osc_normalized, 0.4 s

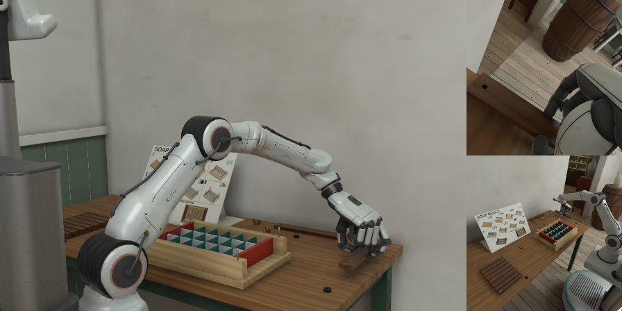R 710 -317 33, 0 -2 -100, -4 -100 2, 19, tips 24 39 155, 25 95 156, 9 64 89, -14 60 80, -31 59 72. Base. Camera -652 -774 558, 83 54 -16, 54 -84 -2

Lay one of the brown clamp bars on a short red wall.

[-0.115, 0.150, 0.063, 0.000, 0.000, 0.000, 0.95, 0.000, 0.000, 0.000, 0.000, 0.000, 0.000, 0.000, 0.000, 0.000, -0.001, 0.009, -0.004, 0.000, 0.000, 0.000, 0.000, 0.000, 0.000]
